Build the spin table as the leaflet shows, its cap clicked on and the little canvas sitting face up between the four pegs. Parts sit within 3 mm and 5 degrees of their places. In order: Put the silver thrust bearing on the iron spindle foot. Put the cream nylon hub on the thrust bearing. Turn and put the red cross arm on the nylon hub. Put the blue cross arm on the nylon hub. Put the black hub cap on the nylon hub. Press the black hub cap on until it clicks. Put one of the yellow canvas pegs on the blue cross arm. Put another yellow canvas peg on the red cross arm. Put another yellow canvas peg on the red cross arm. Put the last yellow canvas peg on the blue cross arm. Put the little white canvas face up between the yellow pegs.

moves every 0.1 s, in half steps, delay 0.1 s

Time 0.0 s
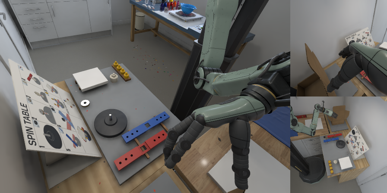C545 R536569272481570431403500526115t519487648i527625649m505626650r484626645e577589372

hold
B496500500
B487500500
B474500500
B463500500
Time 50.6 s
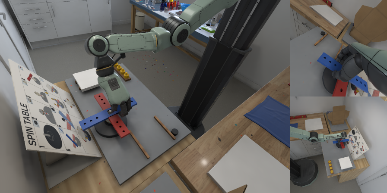C545 R484620350497599510560510420034t520529648i530582650m508582650r487552567e538556408

R498506506488500497500
R495508507488500497500
R496510505490500498500
hold
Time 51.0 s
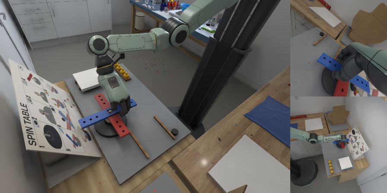C545 R484621350499600501560501420034t520529649i530582650m508581649r487552567e537558412

hold
hold
R497500501t501531490
R497492501
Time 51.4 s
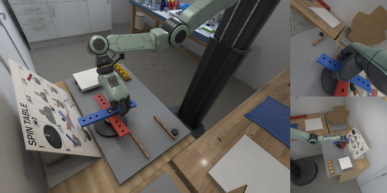C545 R484621351499600499560499420034t521529649i530582650m508581649r487552567e538559412

R499478502
R500468500
R500470500
R500478500
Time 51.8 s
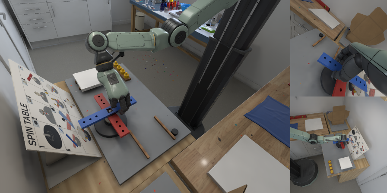C545 R484617351499600499560500420034t520529648i530582650m508582650r487552567e538559412

R500488500
hold
hold
hold
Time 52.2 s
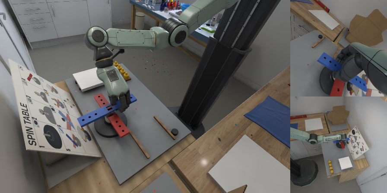C545 R484615351500600499560500420034t519529648i530582650m508582650r487552567e538559412

R499506497511500500500
R498514495521502502500
R498514495518502503500
R500512496510500502500
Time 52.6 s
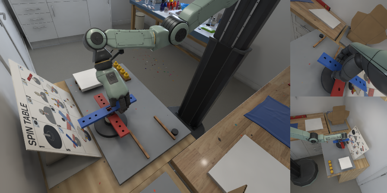C545 R483617351499600509559508420034t519529648i530582650m508582650r487552567e536555408

R500510500
R499506502502500501500
R500506500
R501504498
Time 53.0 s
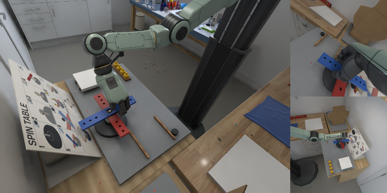C545 R483619351499599513559511420034t519529648i530582650m508582650r487552567e536553407

R505504498
R507504499
R507504499
R505502498
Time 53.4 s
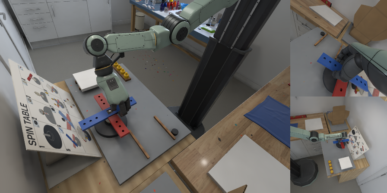C545 R484620350499599513559511420034t519529648i530582650m508582650r487552567e537554407

R504504500494500499500
R502508501490500498500
R498508504488500497500
R498504506488500497500
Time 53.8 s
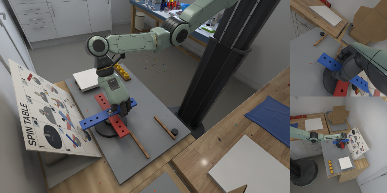C545 R485621350499600509559508420034t520529648i530582650m508582650r487552567e537557409

R496506505487498499500
R497504503490500498500
R497502503494500498500
hold
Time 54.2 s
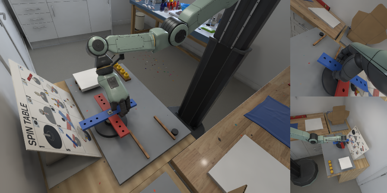C545 R484622350501600500559499419034t520529648i530582650m508582650r487552567e537558412

R500500500
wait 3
Rt501516496i500492498m499492497
Rt501500500i500499500m500499500
Rt500499500i500501500m500501500
hold
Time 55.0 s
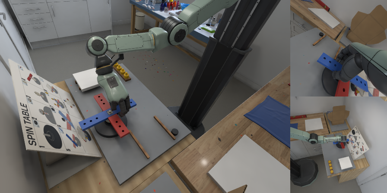C545 R484622351501600499559499420035t520528648i531582650m508582650r487552567e537558412

Rt500501500i500501500m500501500
Rt500500499i500501500m500501500
Rt500496500i500505500m500505500r500500501
Rt500492500i500509500m500509500r500498506
Rr500497508
Rt500496500r500497508
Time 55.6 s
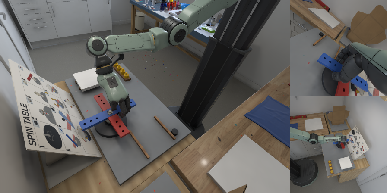C545 R484622351501600499559499420050t520521648i531590650m508590650r487550571e537558412

Rr500499506
Rr500500504
R500494500t500501500r500500503
R500484500
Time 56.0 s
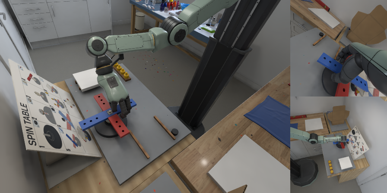C545 R484622351501600499560499420055t520519648i531593650m508593650r487548578e537558412

R500476500
R500474500
R500480500
R500490500
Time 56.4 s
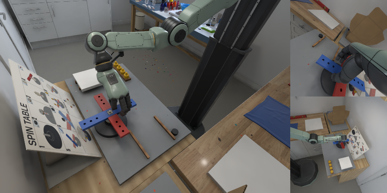C545 R484617351501600499559499420054t520520648i531593650m508593650r487548580e537558412

hold
hold
hold
Rt500496501i499505501m499495497
Rt500487502i496515502m498476485
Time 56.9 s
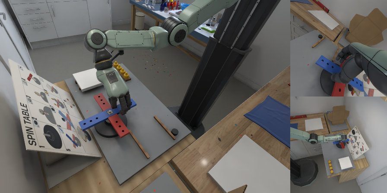C545 R484616351501600499559499420054t520520648i531593650m508593650r487548580e537558412

Rt500477501i493522501m499466466
Rt500474498i491525497m500468451
Rt500480497i493517496m502484458
Rm501494479
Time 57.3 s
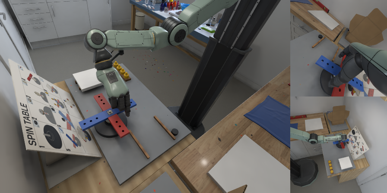C545 R484616351501600499559499420077t519491648i521622649m507553599r487548580e537558412

Rm500498492
Rm500500496
R502500501502502501500t500507501i500498500
R509502499506512501500t500510501i499495501
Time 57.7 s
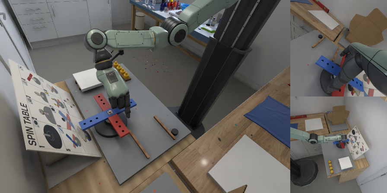C545 R484616351501600500559499419081t519488648i520624649m508553590r487548580e537559412

R519504495510524502500t500512501i499493501
R528506495514534502500t500511500i500491501
R535508493519542502500t500511500i500490501
R538508492521546502500t500511500i500490500
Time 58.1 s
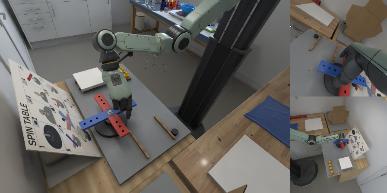C545 R490618350501599511537509407060t520504649i519613650m508553590r487548580e546569413

R537508494521548502500t500511500i500489500
R539510495523550501500t500511500i500489500
R540510493523550501500t500511500i500489500
R538510492523550503500t500510500i500489500
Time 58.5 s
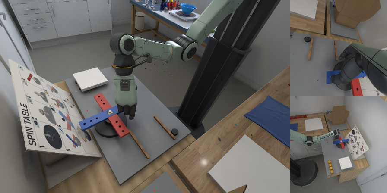C545 R497619350506597524504524403043t520515649i519601650m508553590r487548580e555576413

R538510492523550503500t500502500i500489500
R537510494523550501500t500501500i500495500
R537510494523550501500t500497500i500499500
R537510494521550502500t501507499i501493499m500500499r500500499
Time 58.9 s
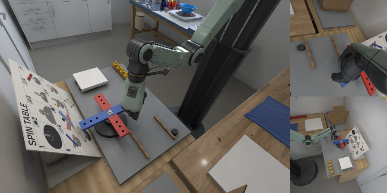C545 R506621349517592537467540415032t519521649i520591650m508553590r487548580e563581410

R538510497521550502500t500501500i500498500m500499500r500501500
R538510497521550502500m500499500r500500501
R539510495520550504500t500510499i501490499m500500498r500500499
R538510497515552504500t500501500i499500500m500501500r500499500
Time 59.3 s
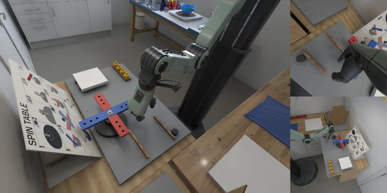C545 R515623348531586541437551441029t520523649i520589650m508552589r487548580e569582407

R540508498510552507500
R541506500500552511500r500500501
R544508504488550517500i500502500
R543506506480546522500
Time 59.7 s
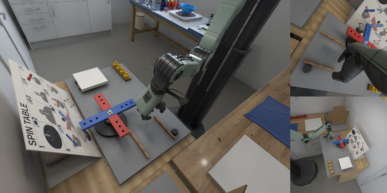C545 R525625347539587529416547474027t520524648i519588650m508553589r487548580e576585406

R543506506475542522500
R541506505473540523500
R541508505472540525500
R542510503472540525500
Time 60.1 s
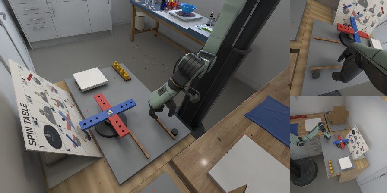C545 R534627347527596499404527497028t520524648i520588650m508553589r487548580e589595418

R544510504473540523500
R544510504475540524500
R545510502474540526500
R543510501472540525500
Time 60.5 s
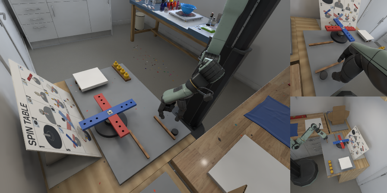C545 R544629347500596471404508527028t520524648i520588650m508553589r487548580e605601434

R543512501473538523500
R543512501473538521500
R542514498473538523500
R543514497475538524500
